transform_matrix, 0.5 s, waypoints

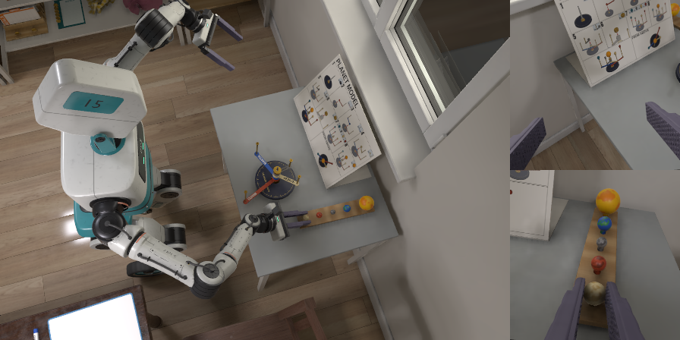R 672 -200 37, 84 12 -53, 14 -99 0, 26. L 482 401 266, 69 -27 -68, -33 -94 4, 128. Base. Camera 387 -583 1646, 7 35 -93, 99 -14 3
right matrix: 0.524 0.144 0.839 0.672 0.077 -0.990 0.121 -0.200 0.848 0.001 -0.530 0.037; gripper: 0.026
left matrix: 0.647 -0.333 0.686 0.482 -0.200 -0.942 -0.268 0.401 0.736 0.036 -0.676 0.266; gripper: 0.128
base: 0.000 0.000 0.000

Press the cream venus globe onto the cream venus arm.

right matrix: 0.524 0.153 0.838 0.670 0.082 -0.988 0.129 -0.188 0.848 0.001 -0.530 0.075; gripper: 0.000
